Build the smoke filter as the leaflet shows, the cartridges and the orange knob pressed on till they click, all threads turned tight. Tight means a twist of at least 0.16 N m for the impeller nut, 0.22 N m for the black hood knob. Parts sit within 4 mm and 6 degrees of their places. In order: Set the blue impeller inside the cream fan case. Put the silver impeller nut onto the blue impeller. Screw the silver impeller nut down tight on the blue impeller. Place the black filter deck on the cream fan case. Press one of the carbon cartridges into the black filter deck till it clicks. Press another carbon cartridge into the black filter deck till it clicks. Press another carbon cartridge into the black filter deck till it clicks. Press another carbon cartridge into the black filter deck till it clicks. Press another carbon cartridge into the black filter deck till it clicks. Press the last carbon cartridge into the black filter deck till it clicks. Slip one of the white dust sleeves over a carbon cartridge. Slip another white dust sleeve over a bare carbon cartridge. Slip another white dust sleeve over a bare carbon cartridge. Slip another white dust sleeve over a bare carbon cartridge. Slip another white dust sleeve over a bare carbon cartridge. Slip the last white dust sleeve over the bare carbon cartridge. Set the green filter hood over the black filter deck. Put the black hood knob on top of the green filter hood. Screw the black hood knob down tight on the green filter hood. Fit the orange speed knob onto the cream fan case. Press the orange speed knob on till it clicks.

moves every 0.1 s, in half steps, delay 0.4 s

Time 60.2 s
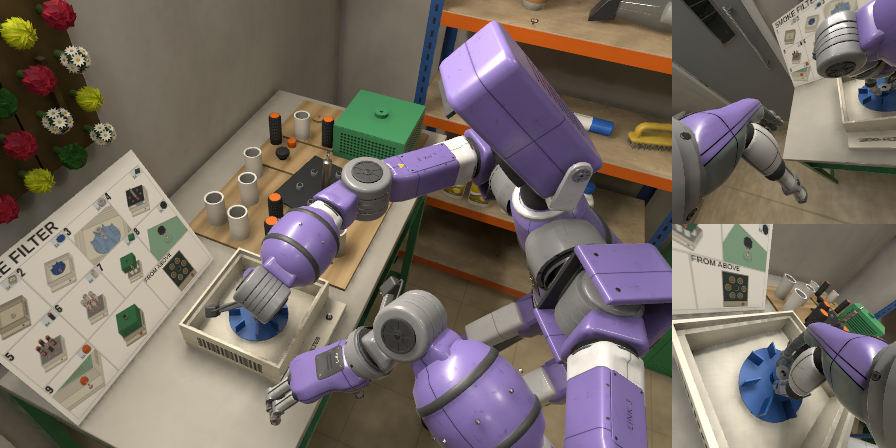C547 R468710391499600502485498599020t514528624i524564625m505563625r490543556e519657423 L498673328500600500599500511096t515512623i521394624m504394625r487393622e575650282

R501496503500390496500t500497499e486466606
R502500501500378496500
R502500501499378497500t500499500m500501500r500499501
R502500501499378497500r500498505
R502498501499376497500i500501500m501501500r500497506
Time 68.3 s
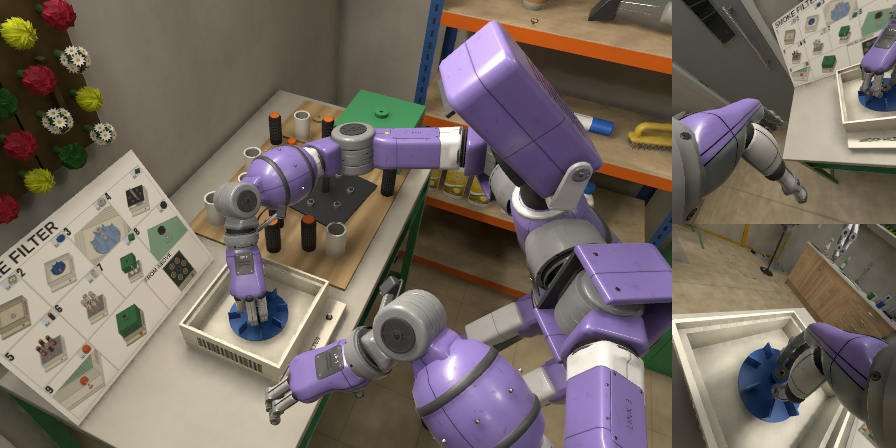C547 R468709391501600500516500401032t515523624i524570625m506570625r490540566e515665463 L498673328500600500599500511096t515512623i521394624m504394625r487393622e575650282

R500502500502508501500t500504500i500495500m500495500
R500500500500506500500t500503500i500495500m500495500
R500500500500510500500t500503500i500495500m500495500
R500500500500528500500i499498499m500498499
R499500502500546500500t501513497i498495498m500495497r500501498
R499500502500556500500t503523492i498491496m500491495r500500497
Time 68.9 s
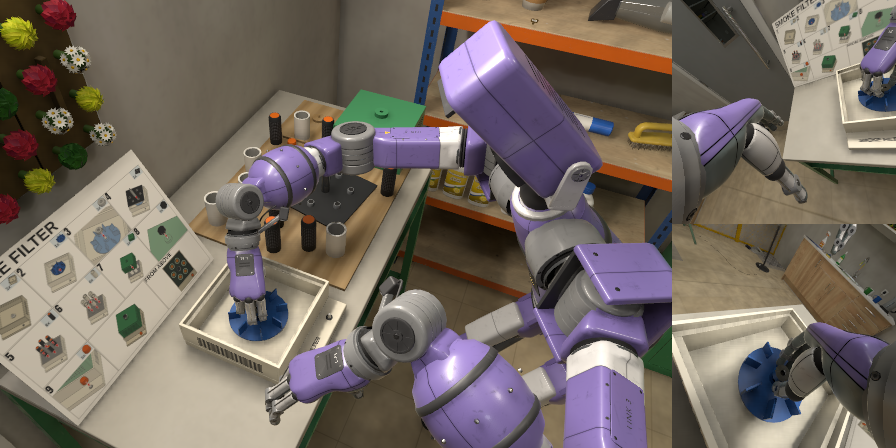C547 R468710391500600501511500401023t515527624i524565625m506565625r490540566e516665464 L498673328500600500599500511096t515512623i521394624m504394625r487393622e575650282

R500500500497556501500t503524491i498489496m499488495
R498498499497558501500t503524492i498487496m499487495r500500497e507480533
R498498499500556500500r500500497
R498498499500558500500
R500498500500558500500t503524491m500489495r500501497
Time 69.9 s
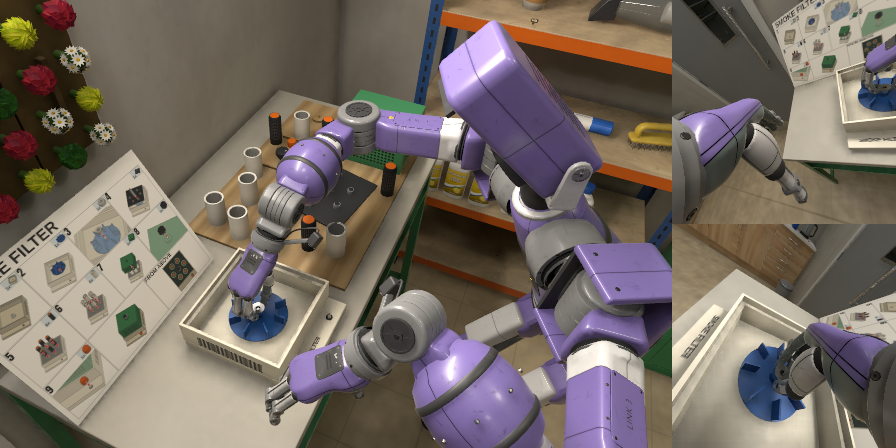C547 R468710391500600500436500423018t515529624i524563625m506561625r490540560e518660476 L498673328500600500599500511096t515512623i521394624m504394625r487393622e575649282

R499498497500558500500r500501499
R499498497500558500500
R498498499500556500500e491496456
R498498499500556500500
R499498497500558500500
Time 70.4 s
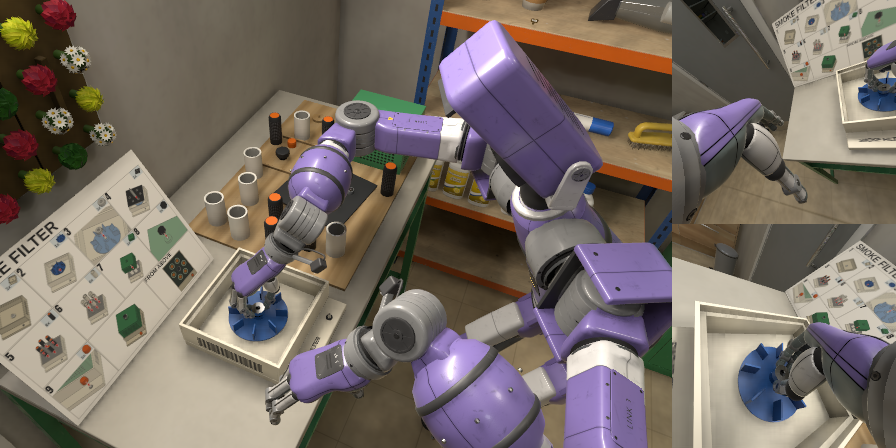C547 R468710392500600500407500465018t515529624i523562625m506561625r490542557e517658472 L498673328500600500599500511096t515512623i521394624m504394625r487393622e575649282

R499498497500560500500
R499498497502558501500e496498443
R498498499502556501500
R498498499500556500500
R500498500500558500500
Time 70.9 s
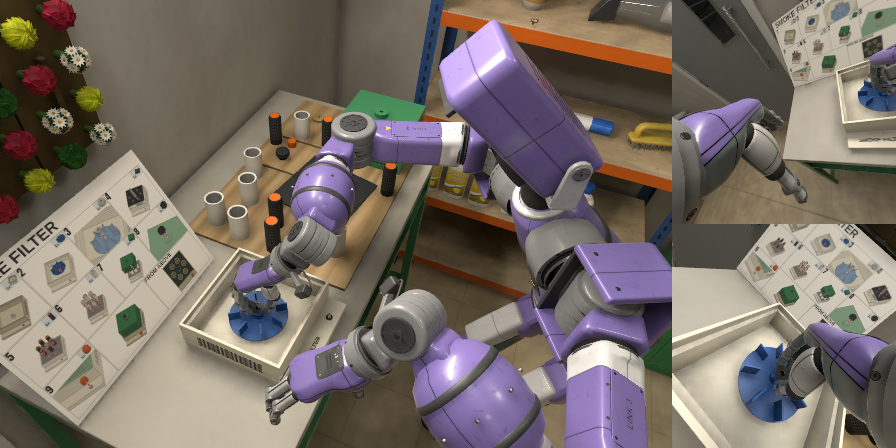C547 R468710391499600500401499516018t514529624i523562625m506561625r490543556e514659461 L498673328500600500599500511096t515512623i521394624m504394625r487393622e575649282

R501500503501558498500t506522493i499493498m499490496e504492444
R502500501501558498500t507524492i499492497m499488495e505478440
R502500501502558501500t508525491e509474441
R501500503502558501500i498491497e511478440
R499498502500556500500t509523492
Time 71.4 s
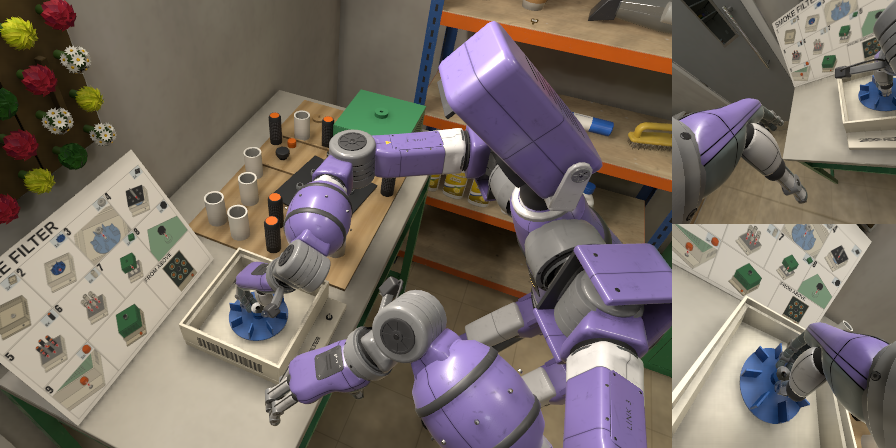C547 R467710391499600500421499562018t512529624i523560625m506563625r490543556e514660446 L498673328500600500599500511096t515512623i521394624m504394625r487393622e575650282

R501498503500542500500
R501498503500528500500t512523492m500486494
R500500500500488500500
hold
hold
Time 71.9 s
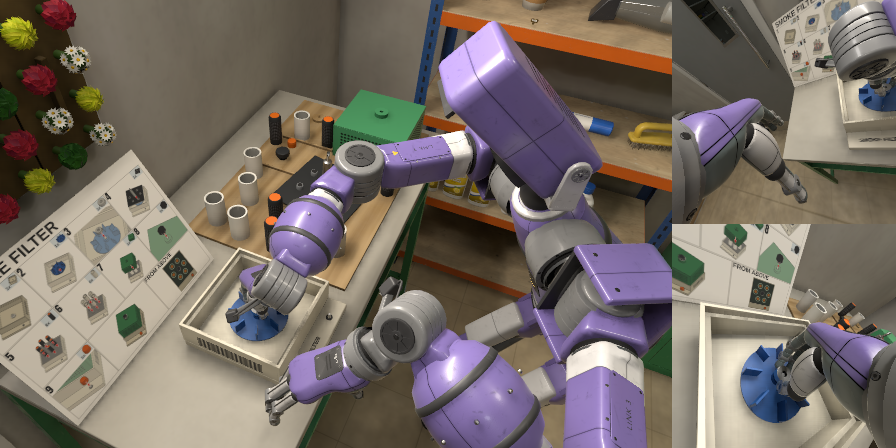C547 R467710391499600501462499592016t510531623i525560625m505563625r490543556e516656431 L498673328500600500599500511096t515512623i521394624m504394625r487393622e575650282

hold
Rt511524492m500487494
R499498502500504500500
R499498502500510500500
R500498500500514500500t512524491i497491496
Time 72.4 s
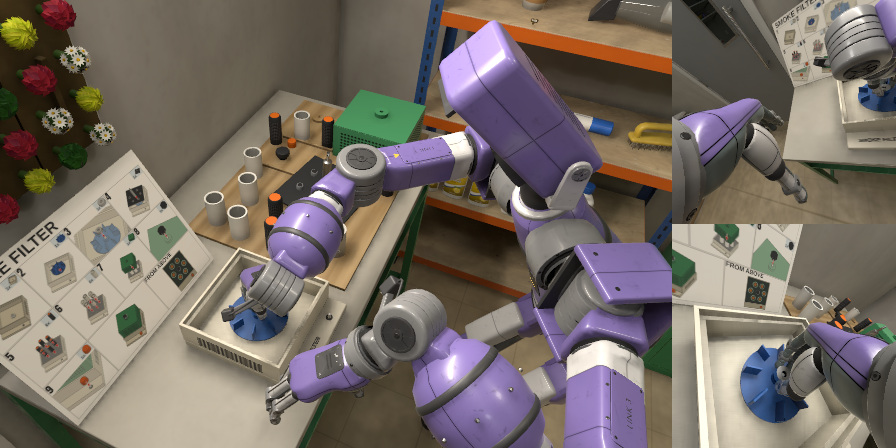C547 R467710391499600501463499593016t512530623i525560625m506563625r490543556e516656431 L498673329500600500599500511096t515512623i521394624m504394625r487393622e575650282

R500498500500516500500
R499498502500516500500
R501498503500516500500
R501498503500514500500t513524491m499485493
R500500500500500500500
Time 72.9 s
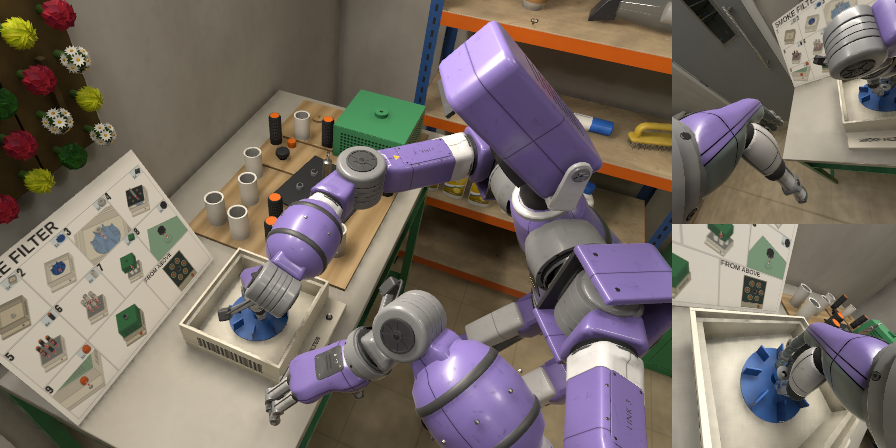C547 R467710391499600501468499595016t512530624i525560625m506563626r490543556e517656429 L498673328500600500599500511096t515512623i521394624m504394625r487393622e575650282

hold
hold
hold
hold
Rt512523492m500487494
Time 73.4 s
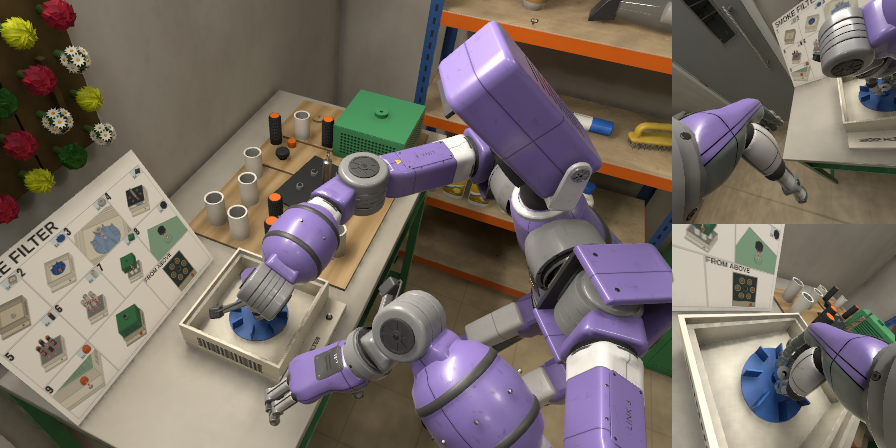C547 R467710391499600501476499597017t513530624i525560625m505563625r490543556e518657426 L498673328500600500599500511096t515512623i521394624m504394625r487393622e575650282

R499500502500498500500t506511497i499495498m500493497
R501500503500494500500t500499500i500501500m501500500
R502498501500492500500m500501500
R500496500500494500500t500499500i500502500m500502500
R500482504t500499500i500502500m499502500
R504464512500498500500t500497500i500503500m500503500
R512452532500496500500t501493500i499508500m501507500r500498504e488458549
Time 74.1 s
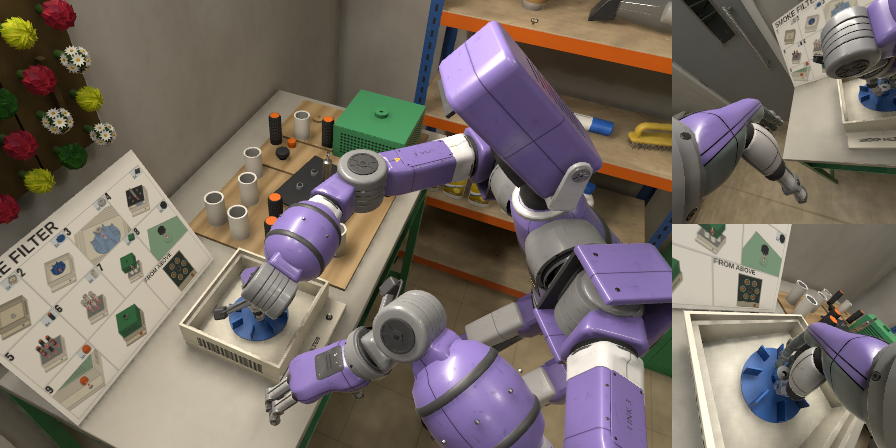C547 R467710391499600501471499596020t513528624i525562625m505564626r490543556e517657428 L498673328500600500599500511096t515512623i521394624m504394625r487393622e575650282

R517450551500490500500t502494500r500499505e486440572
R525450577500480500500i499506501r500499505e490426607
R533456595500470500500t501499501r500499506e503414625 Le500498500
R539468608503464499500e522402630
R541472613503462497500t501501500m501500500r500499504e540404628
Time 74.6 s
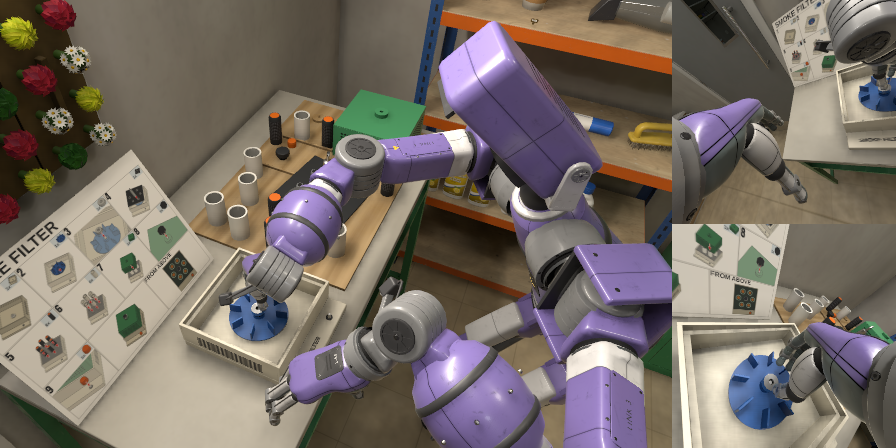C547 R469703395498600501467499594030t513523624i524568625m505569626r490542558e516652433 L498673328500600500599500511096t515512623i521394624m504394625r487393622e575650282

R542478618503460497500e551432634
R542478616501460496500e559468641
R541480615501462498500e567502646
R539478615503462499500e580518642
R539478615503460499500e597536642
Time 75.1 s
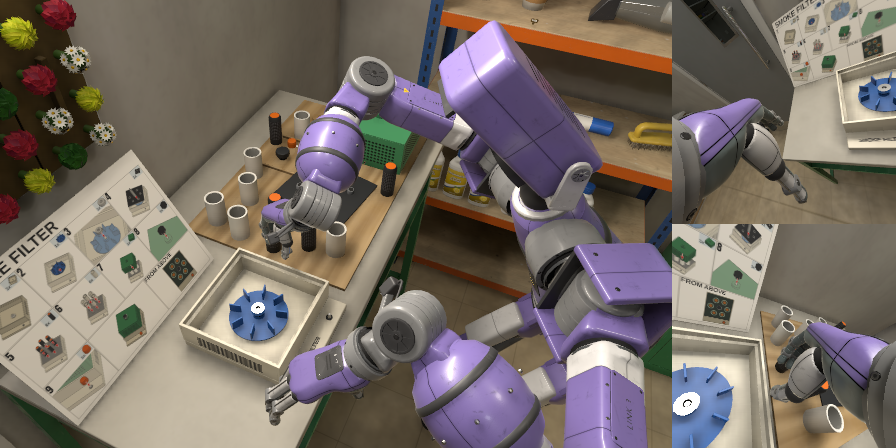C547 R479692425497600502438497578035t515521624i524572626m506572626r490540566e522627472 L498673328500600500599500511096t515512623i521394624m504394625r487393622e575649282

R542478616503460499500e613558638
R541480615502462501500e622582620
R539480615502462501500e633588600
R536484609503466499500
R533488600503474499500
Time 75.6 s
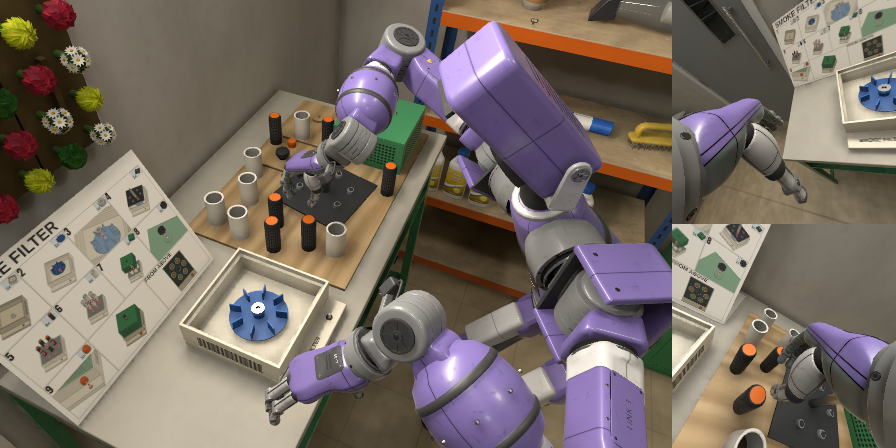C547 R489687452497600502416496554035t515522624i524572626m507572626r490540566e539630503 L498673328500600500599500511096t515512623i521394624m504394625r487393622e575650282

R527492582502484501500
R522498568
R515506546501498498500
R509512527
R504508512
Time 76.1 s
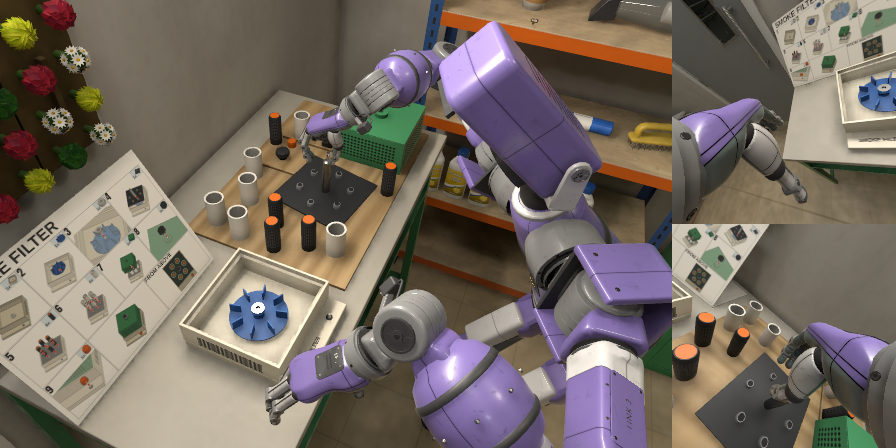C547 R498683480496600502404495527035t515522624i524572626m507572626r490540566e572650526 L498673328500600500599500511096t515512623i521394624m504394625r487393622e575650282

hold
hold
hold
R502518501t500504501i500494500m500494500
R506538502t500504501
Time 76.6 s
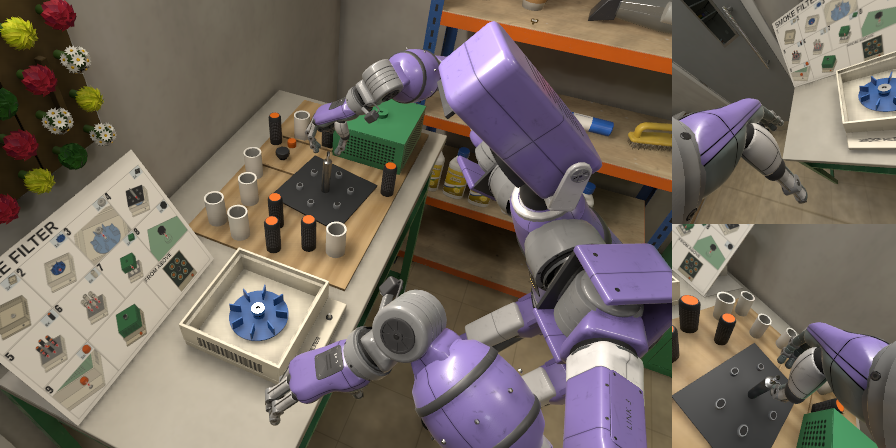C547 R501684489496600502403496525035t515522624i524572626m507572626r490540566e583656529 L498673328500600500599500511096t515512623i521394624m504394625r487393622e575650282

R506550502t500505500i500493500m500494500
R502550501t500506500i500493500m500494500
R500538500t500506500i500494500m500494500
R500526500t500505500i500493500m500494500
R500514500t500506499i500498499m500494499
Rt500501500m500494500
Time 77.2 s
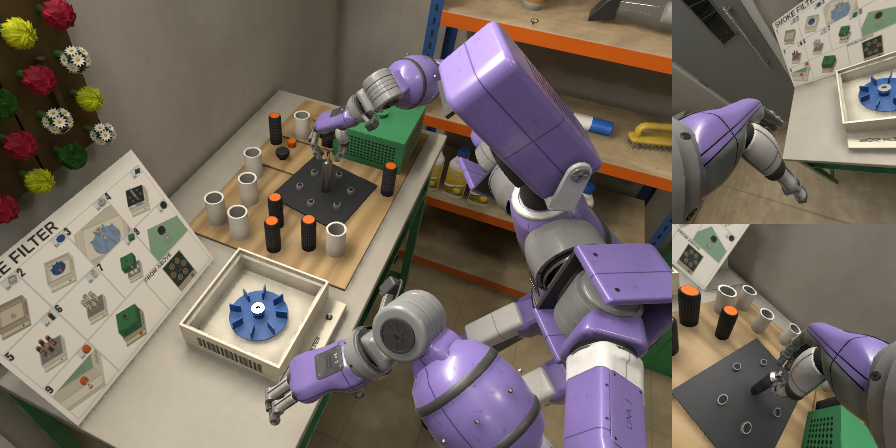C547 R502691489496600503403496526026t515525625i524566626m507567626r490540566e586657529 L498673328500600500599500511096t515512623i521394624m504394625r487393622e575650282

Rt500507498i499494498m500497499
Rt501516495i498488497m499494497r500500498
Rt502526490i497484495m499490494r500500497
Rt503527489i497484494m499489494
Rt503523491i497486495m500491495r500500497
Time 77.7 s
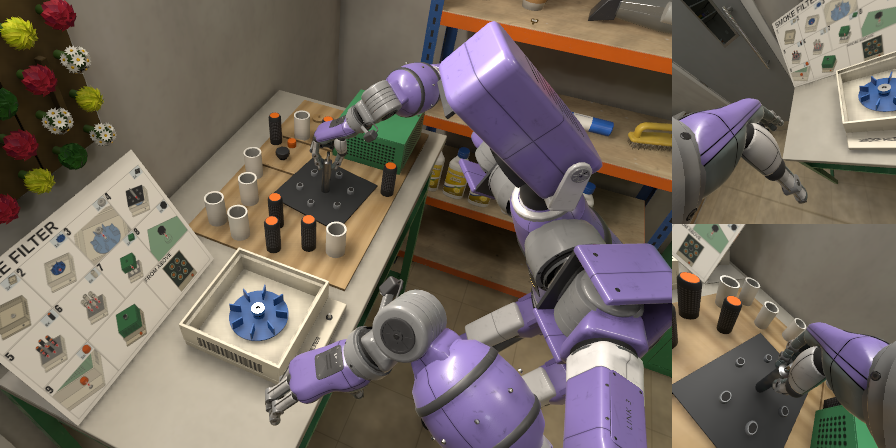C547 R502696489496600502403495526016t515530625i524562626m507559626r490540566e587658529 L498673328500600500599500511096t515512623i521394624m504394625r487393622e575650282

Rt502519494i497488496m500493497r500500497
hold
Rt502520494i497487496m499492497r500501497
R500488500t503523492i498485495m499491496r500501497
R501474498t503525491i497484495m499490495
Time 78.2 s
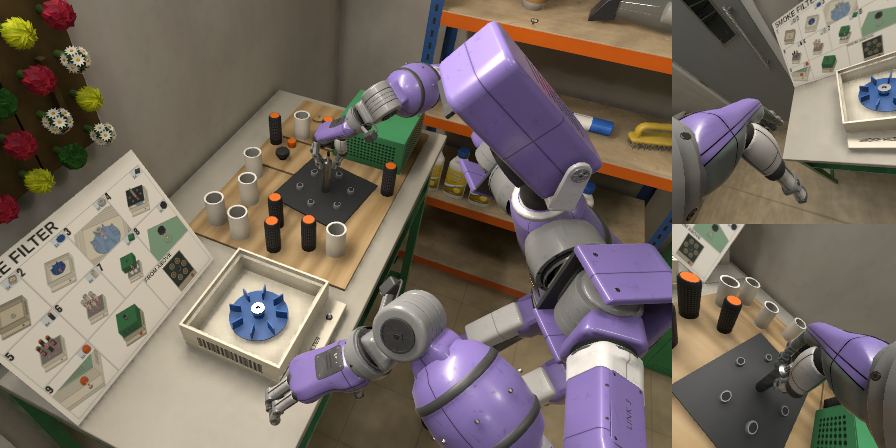C547 R502696489496600502403496526013t515532624i525561626m506558625r490540562e587658529 L498673328500600500599500511096t515512623i521394624m504394625r487393622e575650282

R499454497t504526490i497483494m500489495r500501498
R496438492r500501498
R494422483
R490416471
R483420453498498499500
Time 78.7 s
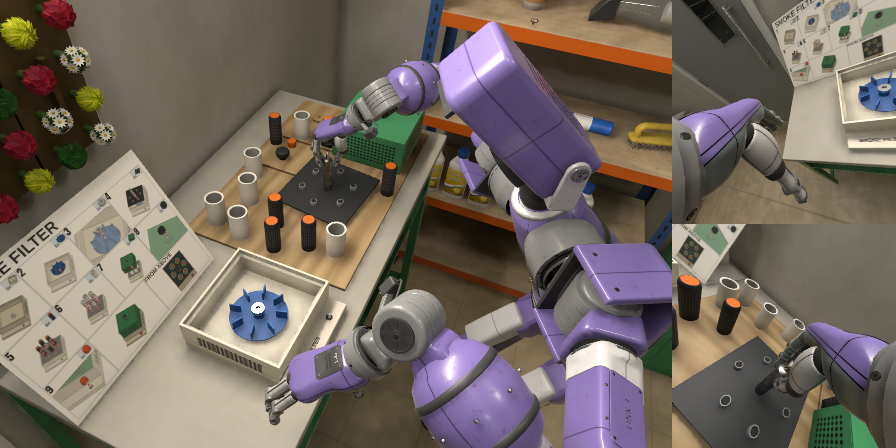C547 R502692489497600502403496526012t514532624i525561627m506558625r490541558e586657529 L498673328500600500599500511096t515512623i521394624m504394625r487393622e575650282

R477428434496496499500
R473444418496496499500
R468462407497496497500
R467480400497494497500e414448455
R464490395496494499500e417450448
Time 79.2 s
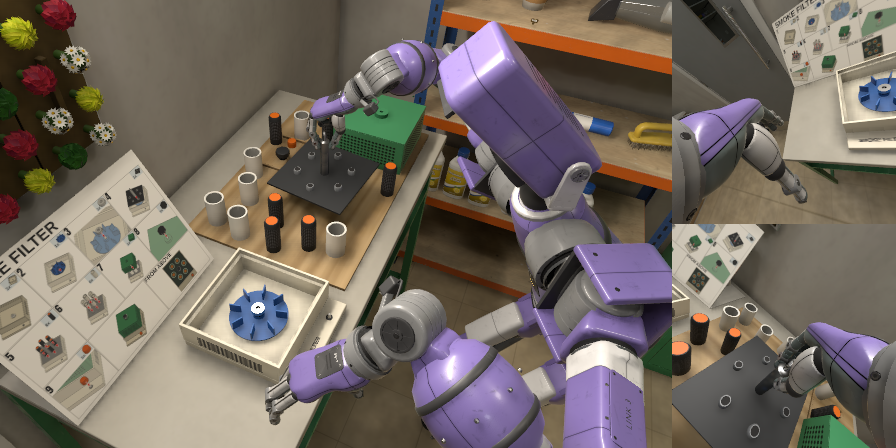C547 R499674481497600501403496525012t515532624i525561626m507558625r490542556e576651527 L498673329500600500599500511096t515512623i521394624m504394625r487393622e575650282

R466496396496494499500e423456444
R465498398494494498500e427464439
R465498400494496498500
R465496398494496498500
R466496396496494500500
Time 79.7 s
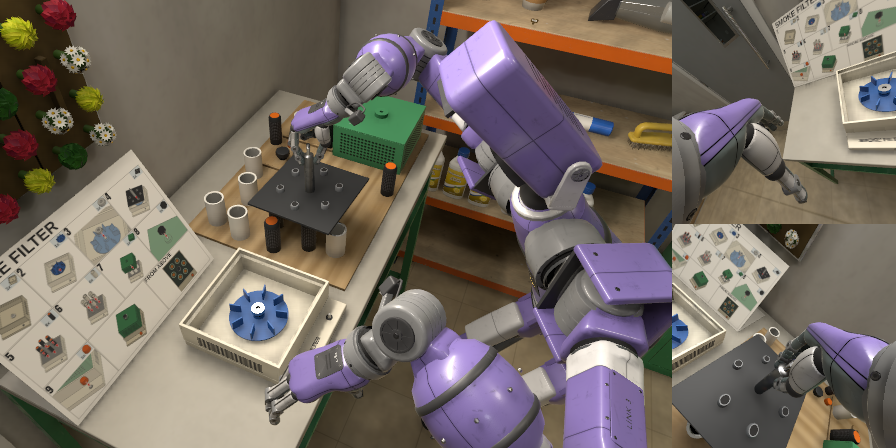C547 R491668455499600499402499520012t515532624i525561626m507558625r490542556e554638517 L498673328500600500599500511096t515512623i521394624m504394625r487393622e575649282

R465496398496494500500e444480422
R465496398494494498500e449480417
R465496398494496498500t505526489i496483493r500501499e453486414
R465500400496496499500e457494414
R467504405496496500500e465498417
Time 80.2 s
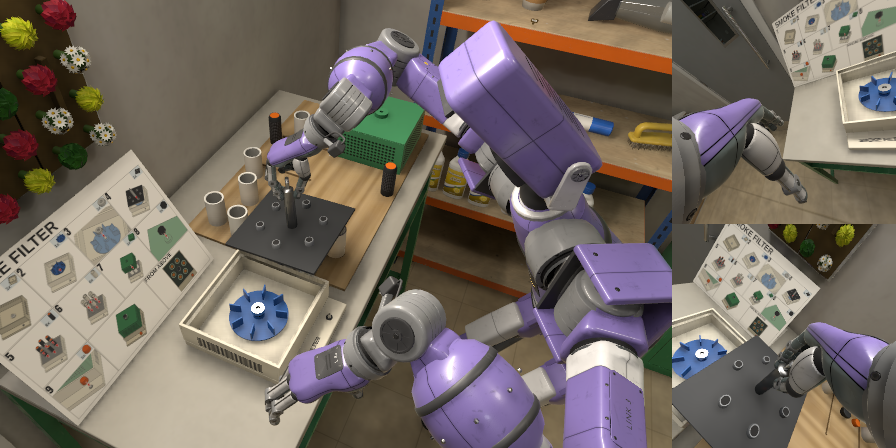C547 R481668428501600495401502516012t515532624i525561626m507558625r490542556e535631499 L498673328500600500599500511096t515512623i521394624m504394625r487393622e575649282

R471510412496496500500e472500421
R476514427
R480520444
R487528461
R493524478
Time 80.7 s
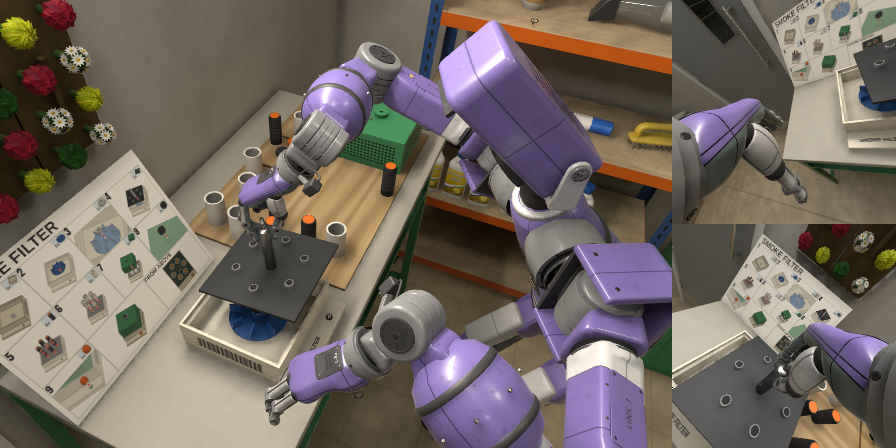C547 R472669402504600491401505512012t515532624i526561626m507558625r490543555e523628476 L498673328500600500599500511096t515512623i521394624m504394625r487393622e575649282

R497520490
R499508497
hold
hold
hold
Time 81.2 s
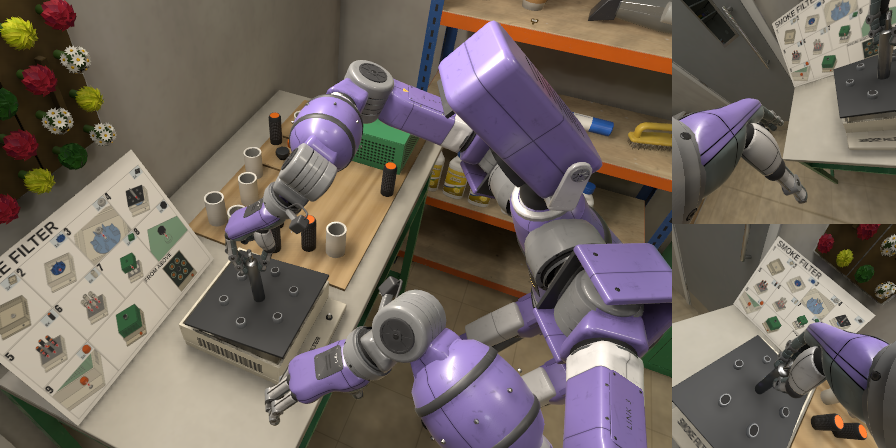C547 R468675390504600491401505511012t516532624i526561626m507558625r490543555e518630463 L498673328500600500599500511096t515512623i521394624m504394625r487393622e575649282

R500498504497500501500
R499500508497502503500
R500502511496504505500
R501504509496504505500
R502506507
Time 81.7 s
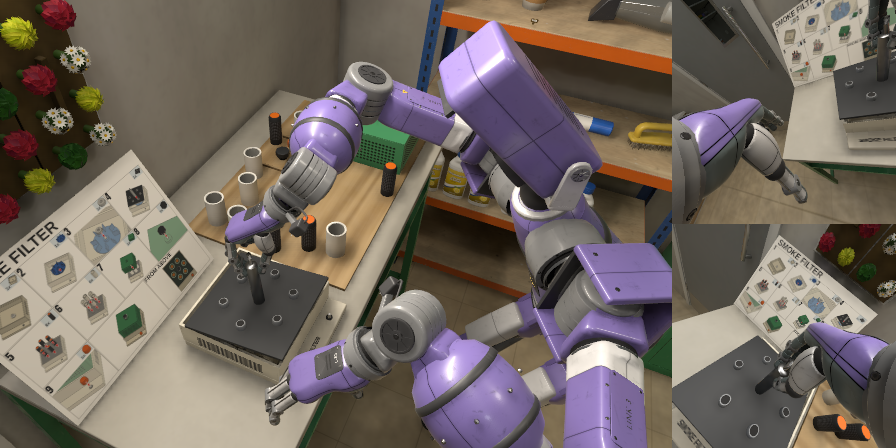C547 R468676390503599490401504511012t516532624i526561626m507558625r490543555e518631463 L498673328500600500599500511096t515512623i521394624m504394625r487393622e575649282

R499506508t505526491i495482493
R497508508
R497506508
R498506506
R497504508
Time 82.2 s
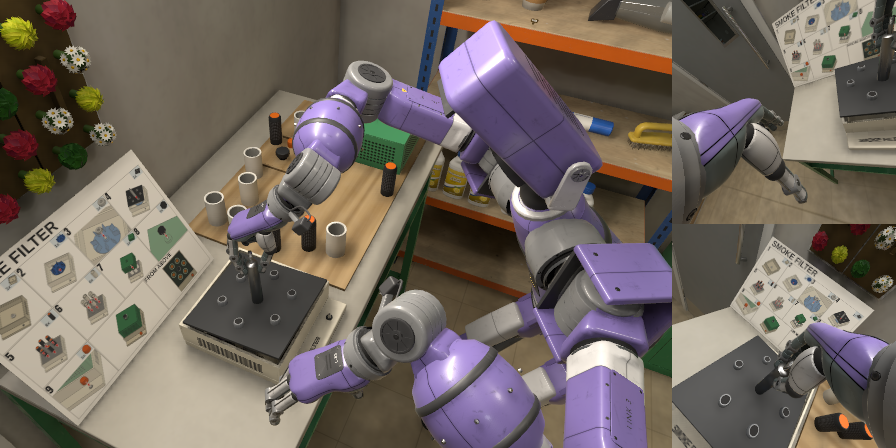C547 R468678392500599488401501513012t516532624i526561626m507558625r490543555e518632466 L498673328500600500599500511096t515512623i521394624m504394625r487393622e575649282

R497504508502500501500
R497504509
R499506508504500501500
R499506504506500502500e501492496
R499508502508502503500
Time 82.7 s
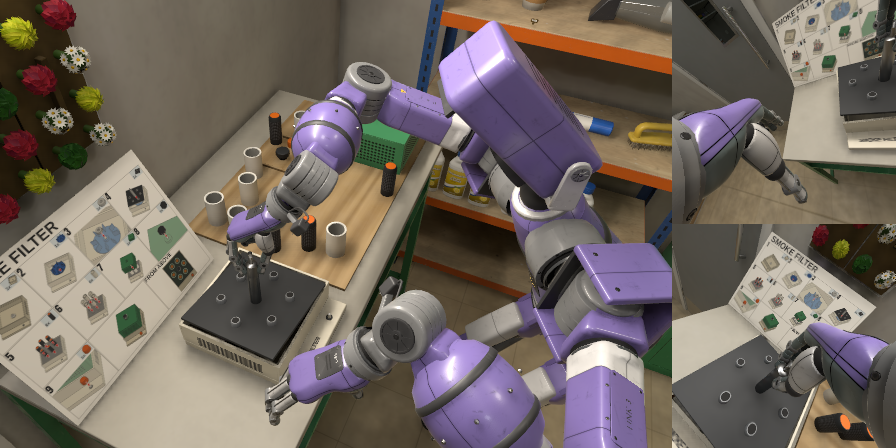C547 R467680394500599488401501513013t516531625i525561626m507557625r490543555e518634468 L498673328500600500599500511096t515512623i521394624m504394625r487393622e575649282

R499508502508502503500
R500510500508502503500
R501512498508502503500
R499512497506502502500
R500510496506502502500
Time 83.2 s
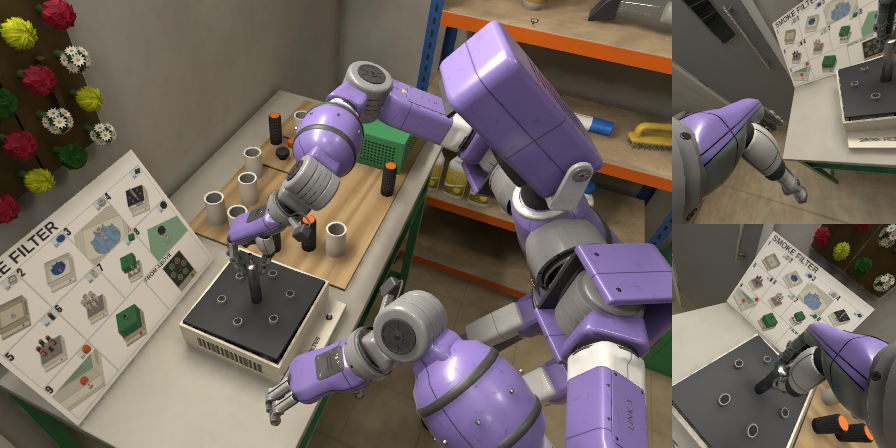C547 R467682394498600492401499513013t516531625i525560626m507557625r490543555e518633467 L498673328500600500599500511096t515512623i521394624m504394625r487393622e575649282

R501508496
R501504498
hold
hold
R500498500
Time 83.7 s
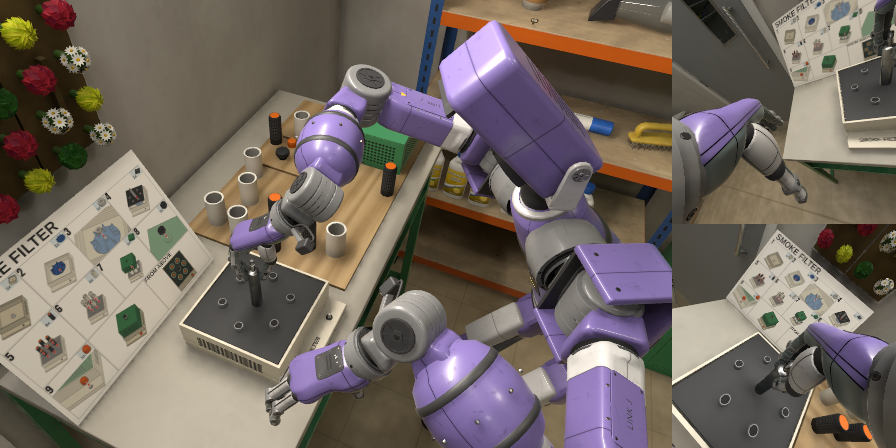C547 R468684392496600497401496513012t516531625i525560626m507557625r490543555e518633463 L498673328500600500599500511096t515512623i521394624m504394625r487393622e575649282

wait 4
Rt505527489m499491495
hold
hold
R500502500500496500500t504520493i497486495m499493497
R500504500500494500500t501507498i499495498m500497499
R501504503500494500500t500499500i500501500m500501500
R501502503500494500500t500499500i500501500
R504490512t500498500i500501500m500502500
R509478527500496500500t500498500i499502500m500502500
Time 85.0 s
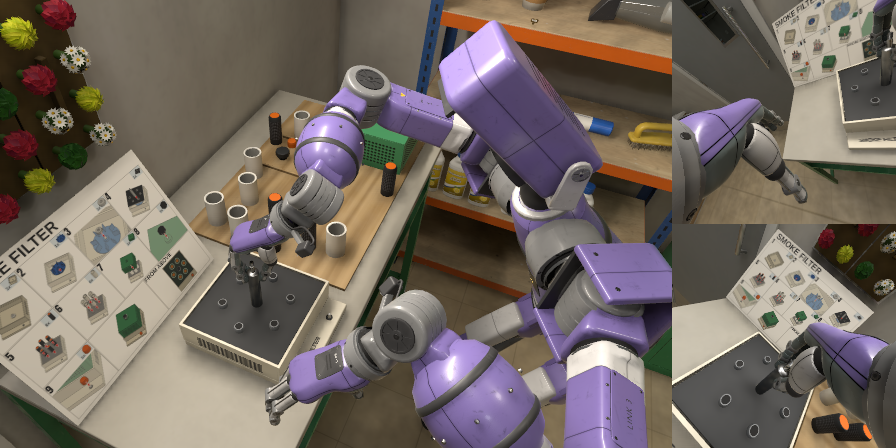C547 R468684392496600497401496512012t515532625i525561626m506558625r490543555e518633463 L498673328500600500599500511096t515512623i521394624m504394625r487393622e575649282

R519476552500494500500t500495500i499505499m500507500r500499502
R529482572500492500500t500491500i499508498m500511500r500499505
R536492594501484498500t500487499i499513498m500516500r500499506e538502604
R539500608503474499500t500485499i499515499m500517500r500499505e555510623
R542506616503470499500t500490500i500510500r500499505e570520628
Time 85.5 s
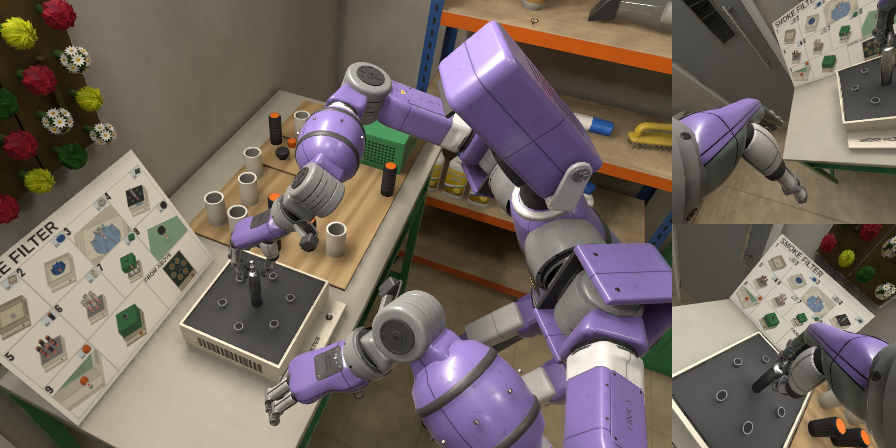C547 R469682395496600497400496507018t515529625i525566627m506560625r490543555e518633467 L498673328500600500599500511096t515512623i521394624m504394625r487393622e575649282

R548508618501468498500r500499504e586528626
R553508617501466496500r500499504
R558508615503466497500
R563508613503466499500
R569510609501466498500
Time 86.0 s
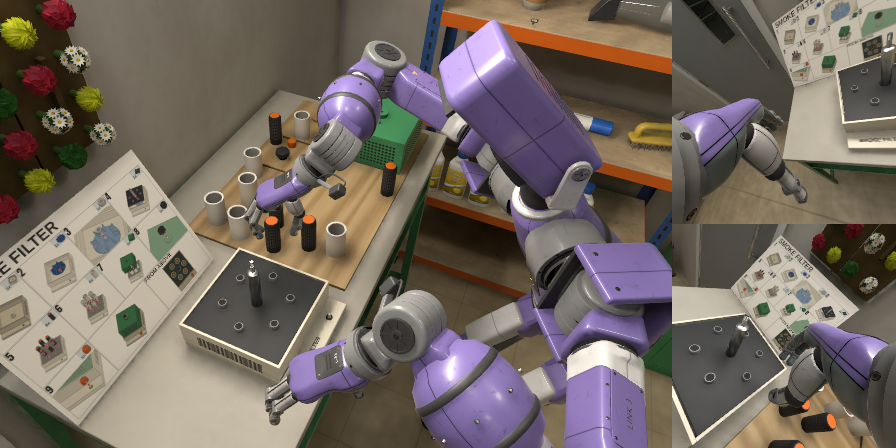C547 R478681420496600498401496490053t515513624i524581625m506580625r490541562e530635495 L498673328500600500599500511096t515512623i521394624m504394625r487393622e575649282

R575510602501468496500
R583510599503468497500
R588510590503466497500
R591508587501466496500
R599508585501466496500e625554503
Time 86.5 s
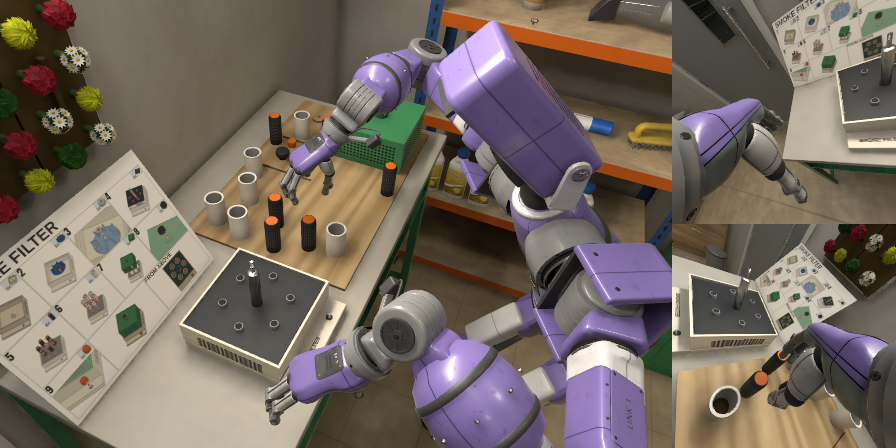C547 R494683449497600498408497460056t515511625i524582625m506582625r490540566e560646522 L498673328500600500599500511096t515512623i521394624m504394625r487393622e575649282

R599510579501468496500e612558492
R594512573501472496500e600554484
R588514569501478496500e589544478
R573514557501486496500e575536476
R556516544
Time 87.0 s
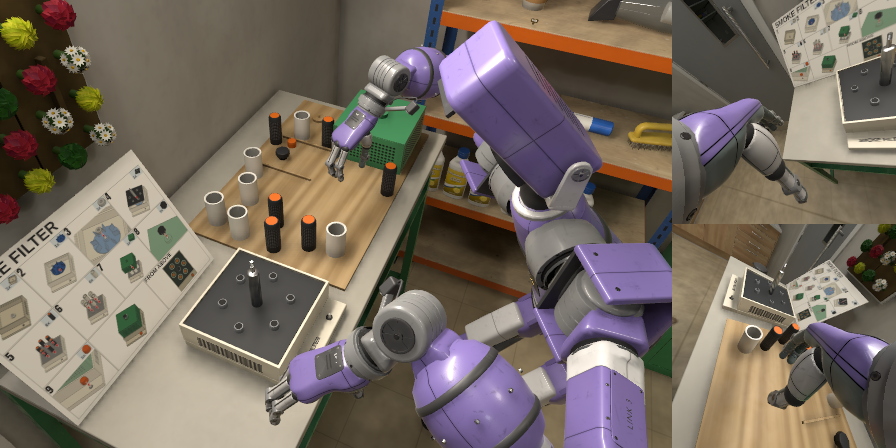C547 R518685473499600499424499435056t515512625i524582625m506582625r490540566e594659529 L498673328500600500599500511096t515512623i521394624m504394625r487393622e575649282

R538516531501498496500
R521516518
R509510510
hold
hold
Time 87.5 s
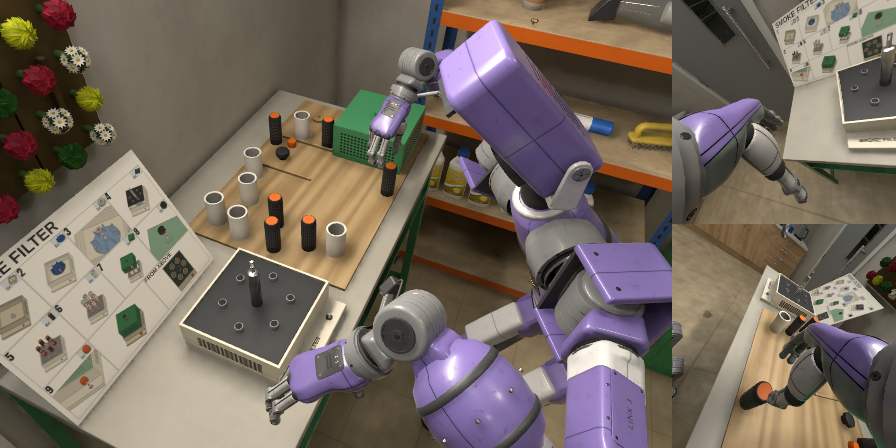C547 R539689489499600500436499423056t515512625i524582625m506582625r490540566e617671523 L498672328500600500599500511096t515512623i521394624m504394625r487393622e575649282

hold
R500514500t500505500i500495500m500495500
R502528501
R502536501t500505500i500495500m500495500e512514492
R502532501t500504500i500495500m500495500
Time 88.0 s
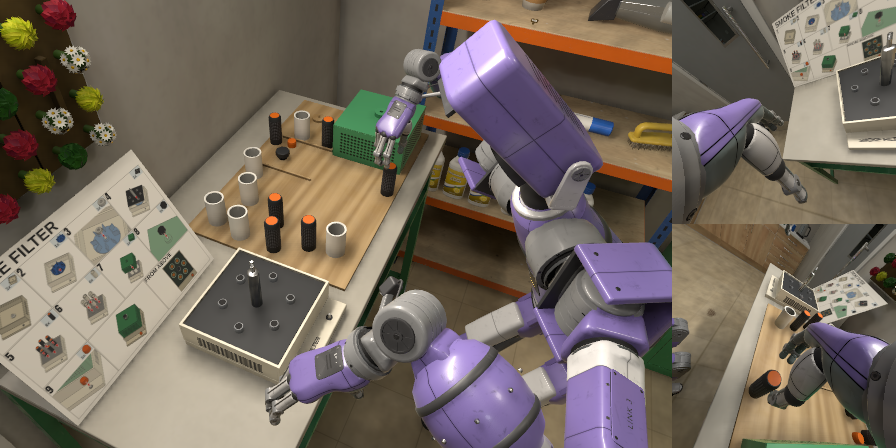C547 R542691491500600500436500423056t515512625i524582625m506582625r490540566e621672521 L498673328500600500599500511096t515512623i521394624m504394625r487393622e575649282

R500526500t500504500i500495500m500495500
R500520500t500504500i500495500m500495500
R500514500t500504500i500495500m500495500
Rt500505500i500496500m500495500
Rt499505500i500495500m500495500
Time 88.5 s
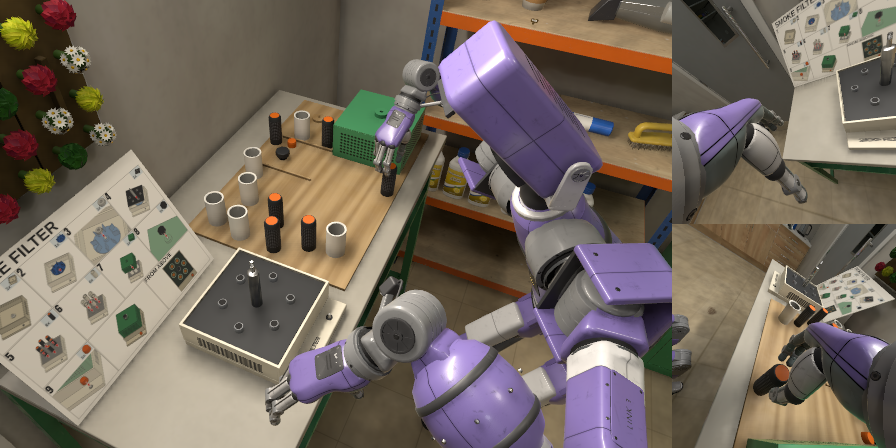C547 R542698492501600500436501423043t515517625i524576625m506575625r490540566e623674520 L498673328500600500599500511096t515512623i521394624m504394625r487393622e575649282

Rt499505500i500496500m500495500
Rt499500500i500495500m501500500
Rt501510497i499497499m500496498r500500499
Rt502520495i498493498m500492497r500500497
R500498500t503525493i498492497m499490496
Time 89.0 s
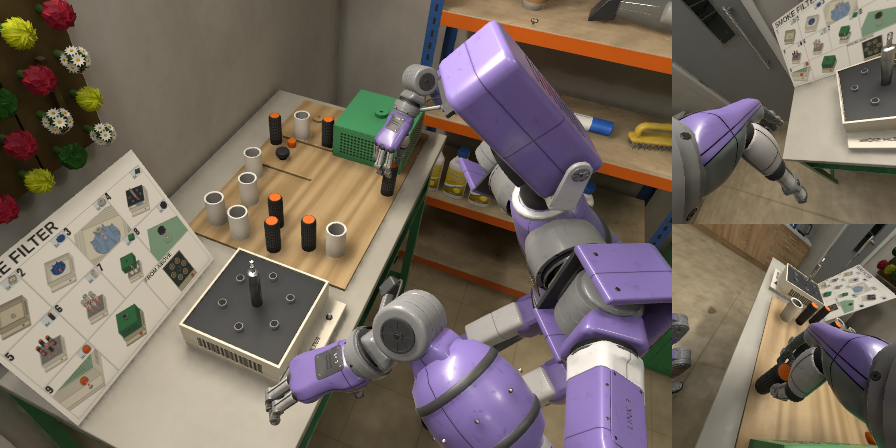C547 R542700491501600500436500423031t515523625i524569625m506569625r490540566e624674519 L498673328500600500599500511096t515512623i521394624m504394625r487393622e575649282

R500484500t502518495i499492498m499492497r500500497
R499468497i499491498m500491497r500500497
R492448493
R485434484r500500497e458484521
R470426466e438476528
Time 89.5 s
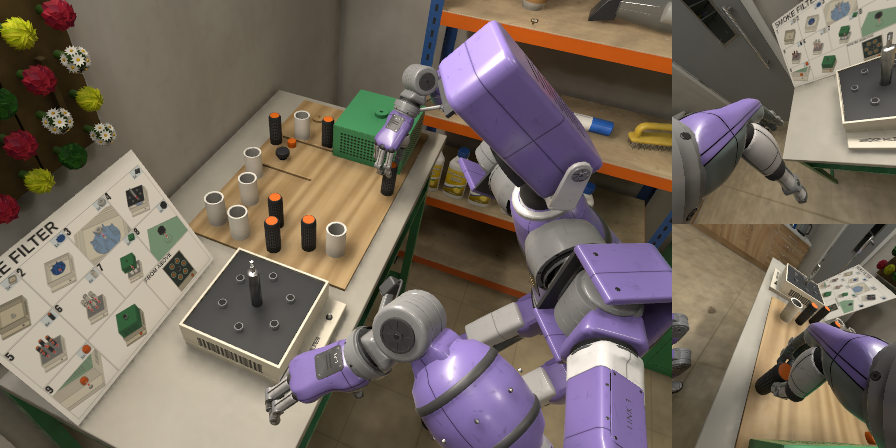C547 R542699491501600500436500423028t515525624i524568625m506568625r490540563e624674520 L498673328500600500599500511096t515512623i521394624m504394625r487393622e575649282

R454424447499502502500t501519495m499490497r500501497e418464532
R436440430r500501497
R425456415500502500500t502520494i499490497
R419476408t502521494i498489497m500489496r500501498
R416486405t502524493i498488497m500488496
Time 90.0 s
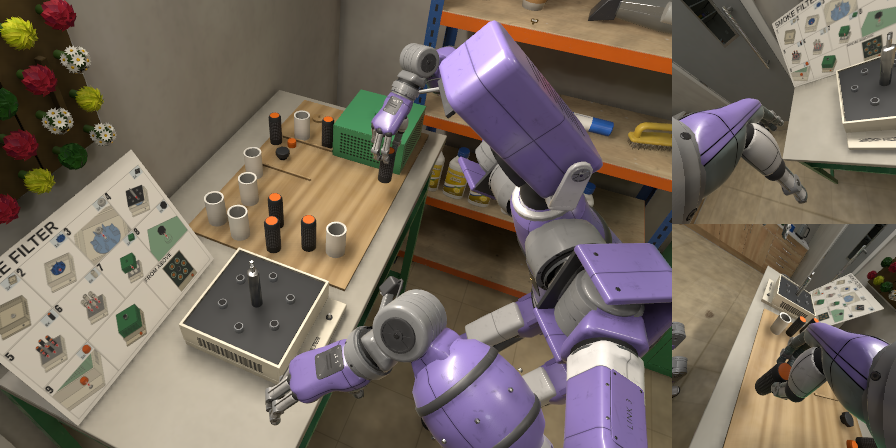C547 R537684486500600500436500423028t515525624i524568625m506568625r490540559e615670524 L498673328500600500599500511096t515512623i521394624m504394625r487393622e575649282

R415492402499502502500t502525492m500487495r500502499
R416494405
R416494405
R416494405499502502500e386452451
R414492404e393454443
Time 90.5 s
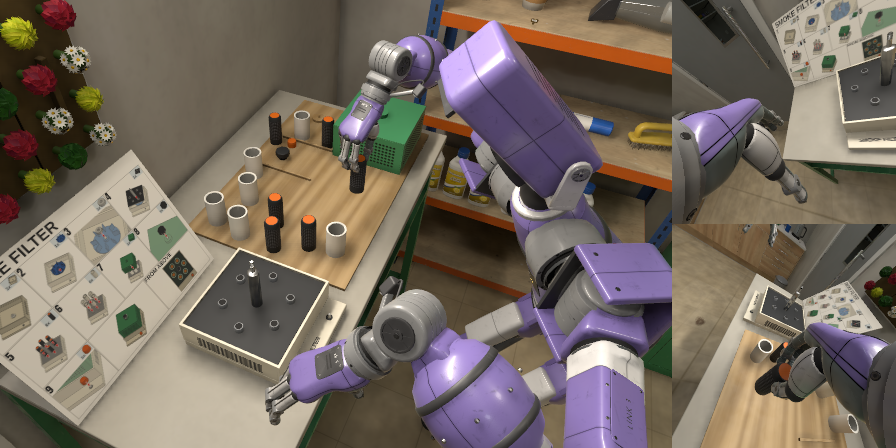C547 R517675463501600501435501424027t515525624i524568625m506568625r490542556e585655529 L498673328500600500599500511096t515512623i521394624m504394625r487393622e575649282

R415492407e401458434
R414494404499502502500
R413492406
R413492406
R411494405499502504500
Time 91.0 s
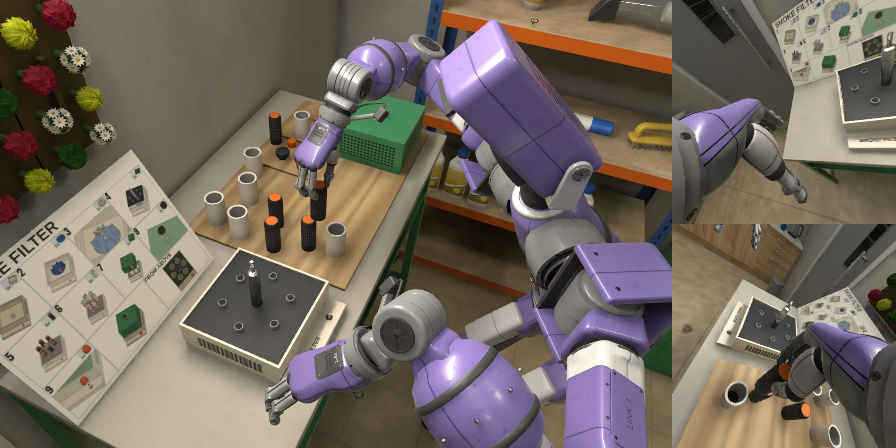C547 R495673438501600501434501425027t515526624i524568625m506568625r490543556e554642518 L498673328500600500599500511096t515512623i521394624m504394625r487393622e575649282

R413494406
R413496406499502502500e440488391
R419502413e452492393
R425510421e463502399
R438522437
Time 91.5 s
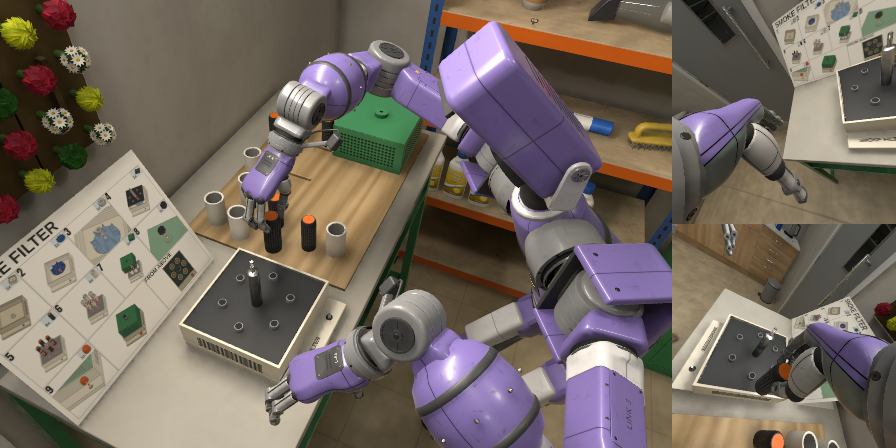C547 R470671410501600500433501426027t515526624i524568625m506568625r490543556e527635490 L498673328500600500599500511096t515512623i521394624m504394625r487393622e575649282

R451528454
R469530474
R485526490
R494516500501502503500
hold
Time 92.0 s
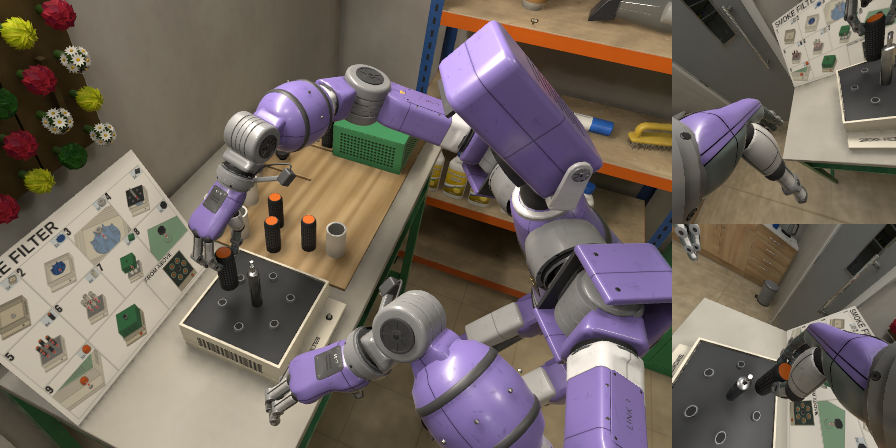C547 R454674392501600500433501426027t515526624i524568625m506568625r490543556e518635468 L498673328500600500599500511096t515512623i521394624m504394625r487393622e575649282

R499502502499500502500
R499500502
hold
hold
hold
